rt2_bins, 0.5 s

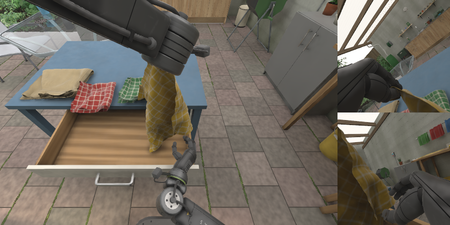R 399 -43 834, 92 23 -31, 33 -89 31, 28, tips 12 19 104, 18 60 105, 3 60 105, -10 60 102, -23 61 92. L 517 42 1122, 50 17 -85, -80 -26 -53, 0, tips 12 -34 105, 19 -41 105, 2 -39 106, -11 -38 102, -23 -40 91. Base. Head 0 50. Camera 129 0 1325, 64 0 -77, 0 -100 0

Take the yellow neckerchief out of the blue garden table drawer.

0 157 139 117 133 129 124 164 128 128 128 128 128 128 128 128 128 128 128 128 128 128 128 128 128 128 128 128 128 255 128 128 128 128 128 128 128 128 128 128 128 128 128 128 128 128 128 128 128 128
